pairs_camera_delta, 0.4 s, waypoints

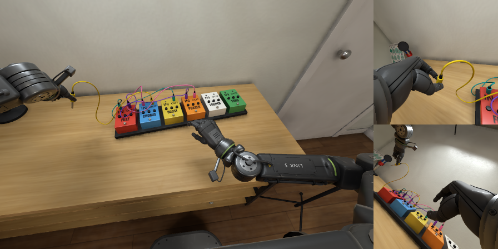R 18 18 504, -54 -11 84, -37 -87 -34, 15, tips 13 20 104, 13 59 106, 5 37 62, -8 34 56, -18 33 50. L -408 -96 518, 7 31 95, 83 51 -23, 2, tips 13 -28 104, 14 -48 106, 6 -37 53, -8 -35 48, -18 -34 43. Base. Head -6 49. Camera 555, 0 -65 -76

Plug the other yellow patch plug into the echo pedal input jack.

R: position x=+0 y=+0 z=+0 grip=-1 thumb thumb_x=+0 thumb_y=+0 thumb_z=+0 index index_x=+0 index_y=+0 index_z=+0 middle middle_x=+0 middle_y=+0 middle_z=+0 ring ring_x=+0 ring_y=+0 ring_z=+0 little little_x=+0 little_y=+0 little_z=+0 | L: position x=+24 y=+0 z=+1 rotation rx=+1.6 ry=+1.1 rz=-2.0 grip=-2 thumb thumb_x=+2 thumb_y=-10 thumb_z=-3 index index_x=+1 index_y=+10 index_z=-4 middle middle_x=+0 middle_y=-1 middle_z=-1 ring ring_x=+0 ring_y=+0 ring_z=+0 little little_x=+0 little_y=-1 little_z=-1 | base forward=+0 left=+0 turn_left=+0.0 | head pan=-0.1 tilt=-0.1
